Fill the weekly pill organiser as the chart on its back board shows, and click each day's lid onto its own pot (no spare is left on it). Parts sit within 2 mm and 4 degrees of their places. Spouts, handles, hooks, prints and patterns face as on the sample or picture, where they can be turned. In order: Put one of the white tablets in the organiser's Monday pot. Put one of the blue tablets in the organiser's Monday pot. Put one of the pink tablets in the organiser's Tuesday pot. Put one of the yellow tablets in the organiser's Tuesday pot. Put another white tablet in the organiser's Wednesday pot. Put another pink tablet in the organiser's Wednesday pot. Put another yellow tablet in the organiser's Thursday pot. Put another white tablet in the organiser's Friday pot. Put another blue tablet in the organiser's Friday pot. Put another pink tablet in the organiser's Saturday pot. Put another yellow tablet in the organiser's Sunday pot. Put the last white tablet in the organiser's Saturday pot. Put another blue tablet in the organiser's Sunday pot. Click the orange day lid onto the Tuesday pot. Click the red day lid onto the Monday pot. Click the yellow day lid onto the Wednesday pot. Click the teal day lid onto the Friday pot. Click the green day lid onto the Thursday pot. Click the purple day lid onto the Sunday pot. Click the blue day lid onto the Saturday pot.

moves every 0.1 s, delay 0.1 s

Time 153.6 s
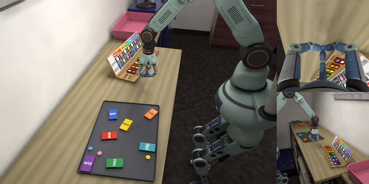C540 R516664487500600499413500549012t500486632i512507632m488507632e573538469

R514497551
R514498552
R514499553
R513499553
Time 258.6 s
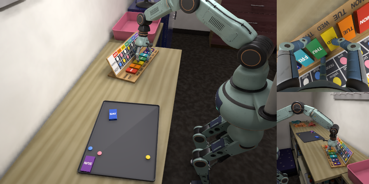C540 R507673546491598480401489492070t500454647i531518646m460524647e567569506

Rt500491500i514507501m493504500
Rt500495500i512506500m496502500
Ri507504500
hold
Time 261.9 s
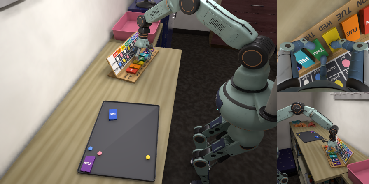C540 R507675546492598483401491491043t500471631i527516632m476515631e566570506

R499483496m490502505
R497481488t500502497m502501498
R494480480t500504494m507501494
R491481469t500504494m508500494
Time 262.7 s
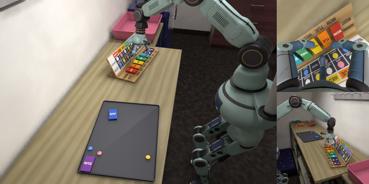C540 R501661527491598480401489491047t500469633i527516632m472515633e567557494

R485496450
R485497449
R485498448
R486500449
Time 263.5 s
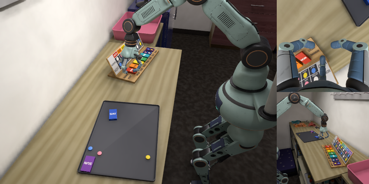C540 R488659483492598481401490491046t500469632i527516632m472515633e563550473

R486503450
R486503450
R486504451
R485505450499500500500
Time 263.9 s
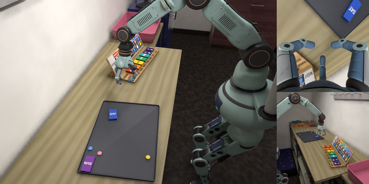C540 R481660460492598481401490491046t500469632i527516632m472515633e559551463

R485505450
R486505451
R486505449
R485505449
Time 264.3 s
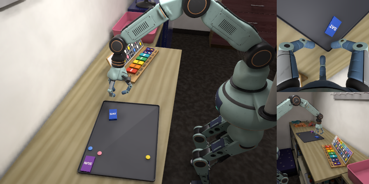C540 R475662439492598480401490491046t500469632i527516632m472515633e555556453

R485506450
R487506456
R490505464
R493504475
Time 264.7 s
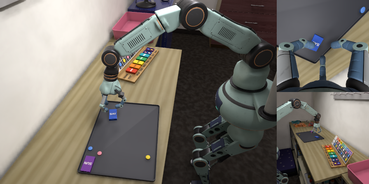C540 R468664417492598480401490491046t500469632i527516632m472515633e550564442

R495502483
R497501491
hold
hold
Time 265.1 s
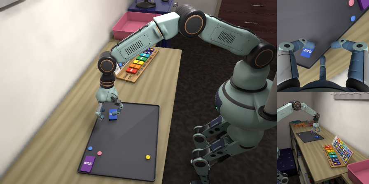C540 R466665409492598480401490491046t500469632i527516632m472515633e549569438

hold
B500501500
B500505500
B500510500
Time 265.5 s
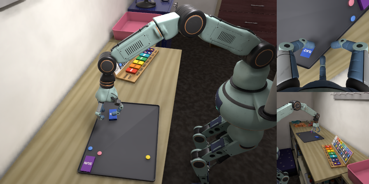C540 R466666409491598480401489491046t500469632i527516632m472515633e549569438

B501516500
B501520500
B501525500
B501528500
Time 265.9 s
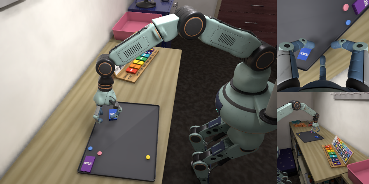C540 R464666403491598480401489491046t500469632i527516632m472515633e547568432

B501531500
B501533500
B501535499
B501536499
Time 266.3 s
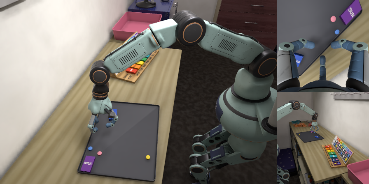C540 R461666390491598480401489491046t500469632i527516632m472515633e544569419

B501536500
B501535500
B501533500
B501531500
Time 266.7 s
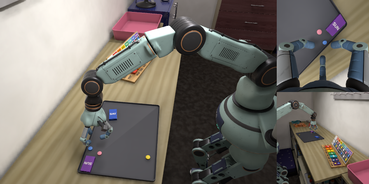C540 R457666375491598480401489491046t500469632i527516632m472515633e540569404

B500528500
B500525500
B501520500
B501515500
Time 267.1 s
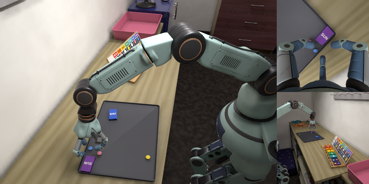C540 R454666362491598480401489491046t500469632i527516632m472515633e536569391

B500511500
B500506500
hold
hold
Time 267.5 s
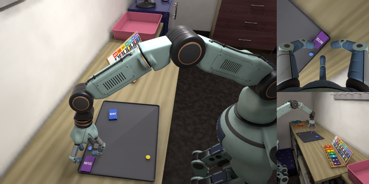C540 R452666357491598480401489491046t500469632i527516632m472515633e535569386

hold
hold
hold
R500497500501498500500t500496507i511507514m490507514
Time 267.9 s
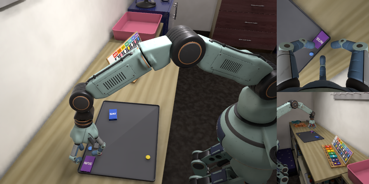C540 R452666358491598480401489491046t500469632i527516632m472515633e535569386

R499495500503496501500t500488514i512507514m489507514
R498495499504494501500t500487513
R498497499506491501500
R497499499507488502500
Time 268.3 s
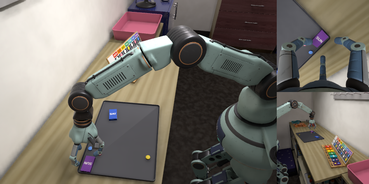C540 R452664357492598483402489485070t500459645i538522646m462522646e535569385

R497500499508486502500
R497500499509486501500
R497501499510485501500
R496503499511484501500
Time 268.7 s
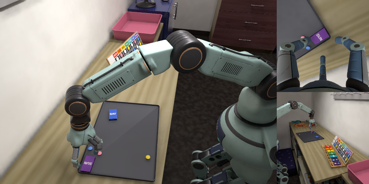C540 R450664357492599493407490465074t500455647i539523646m461522647e535571382

R496503499511484500500
R496504499510484499500
R496504499509485499500
R497505499509486499500
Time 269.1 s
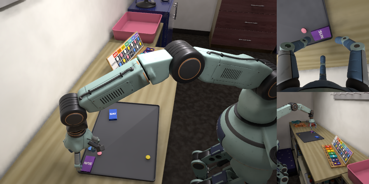C540 R449665357492599507419497442074t500455647i539523646m461522647e533577377

R498505499509487498500
R498505499507489498500
R498505500505492499500
R498504500504494499500
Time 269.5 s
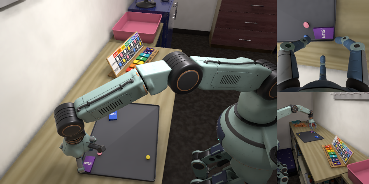C540 R448667357492598518432508427074t500455647i539523646m461522647e532584374

R499504500503496499500
hold
hold
hold
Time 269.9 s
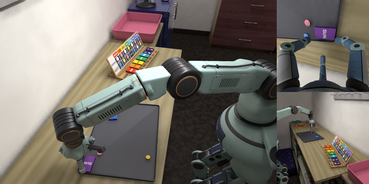C540 R447669358492597521437512424074t500455647i539523646m461522647e532587372

R500507499
R500513499
R500513500
R500509500
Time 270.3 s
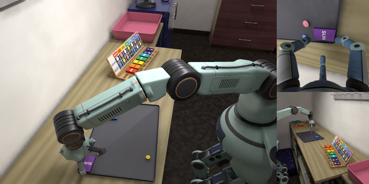C540 R447671357492597521437512424074t500455647i539523646m461522647e531589372

R501506500
R500503500
R500501502
R501501505
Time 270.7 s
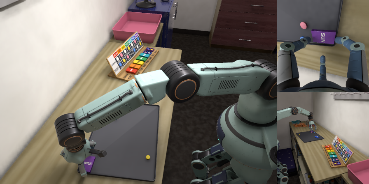C540 R447674357492597521436512424074t500455647i539523646m461522647e531590372

R501500506
R501501506
R500501506
R501500506
